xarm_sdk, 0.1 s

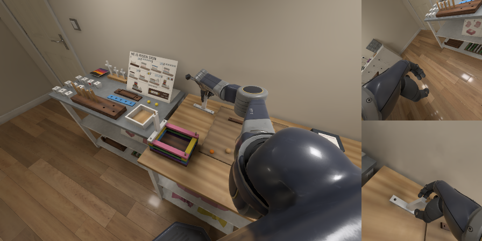R 613 -593 100, 0 0 -100, 35 -94 0, 34, tips 15 23 124, 24 71 126, 6 71 125, -10 40 66, -21 39 59. L 386 410 251, 0 0 -100, -99 -17 0, 32, tips 15 -23 124, 23 -70 125, 7 -70 125, -10 -40 66, -22 -39 59. Base. Head -34 46. Camera 100 -46 651, 57 -39 -72, -56 -83 0
right.set_servo_cartesian([612.7, -593.1, 100.4, 179.7, 0.0, 20.7])
right.set_gripper_position(297)
right.move_thumb(15.3, 22.5, 124.2)
right.move_index(24.0, 71.4, 125.6)
right.move_middle(5.8, 70.8, 125.0)
right.move_ring(-10.0, 40.1, 66.0)
right.move_little(-21.3, 38.5, 59.2)
left.set_servo_cartesian([385.8, 409.7, 250.9, -179.9, 0.0, -80.1])
left.set_gripper_position(280)
left.move_thumb(15.1, -23.5, 124.5)
left.move_index(23.3, -69.8, 125.0)
left.move_middle(6.5, -70.4, 125.1)
left.move_ring(-9.8, -40.2, 65.8)
left.move_little(-21.7, -39.1, 59.2)
base.move(0.0, 0.0, 0.0)
head.move(-34.4, 46.1)

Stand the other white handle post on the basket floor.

right.set_servo_cartesian([613.0, -593.0, 100.3, 179.7, 0.0, 20.7])
right.set_gripper_position(218)
right.move_thumb(15.3, 26.0, 124.2)
right.move_index(24.0, 65.0, 125.6)
right.move_middle(5.8, 66.9, 125.0)
right.move_ring(-10.0, 40.1, 65.6)
right.move_little(-20.5, 38.7, 58.7)
left.set_servo_cartesian([385.8, 409.6, 250.9, -180.0, 0.0, -80.1])
left.set_gripper_position(285)
left.move_thumb(15.2, -23.2, 124.3)
left.move_index(23.3, -69.9, 125.0)
left.move_middle(6.5, -70.7, 125.2)
left.move_ring(-9.9, -40.1, 65.8)
left.move_little(-21.0, -38.9, 58.4)
